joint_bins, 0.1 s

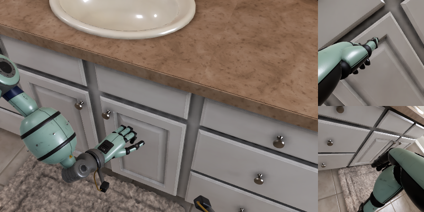R joints 106 20 -93 102 -113 85 -96, 551 7 601, 0 0 -100, 100 0 0, 96, tips 15 -12 123, 21 106 124, 4 106 125, -13 107 122. L joints -56 103 6 133 -15 -80 130, 425 462 393, 43 28 -86, -72 -46 -51, 0, tips 65 -95 79, 23 -80 105, 5 -84 111, -13 -78 106. Torso joints 61. Camera 280 -110 1268, 27 61 -75, 92 -38 3

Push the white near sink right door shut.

done
